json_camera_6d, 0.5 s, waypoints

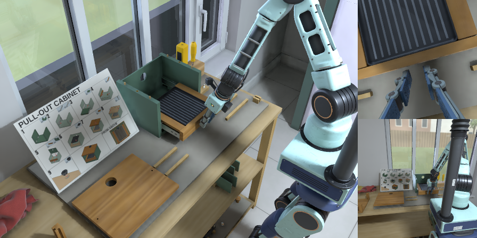R 113 7 1498, -27 55 80, 65 -51 57, 28. Base. Camera 1119, 0 -73 -68
{"arm": {"position": [0.113, 0.007, 1.498], "rotation": [-0.714, -0.665, 0.218, 0.647, -0.510, 0.566], "gripper": 0.028}, "base": [0.000, 0.000, 0.000]}

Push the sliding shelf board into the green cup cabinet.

{"arm": {"position": [0.067, -0.018, 1.526], "rotation": [-0.719, -0.660, 0.216, 0.642, -0.513, 0.570], "gripper": 0.028}, "base": [0.000, 0.000, 0.000]}
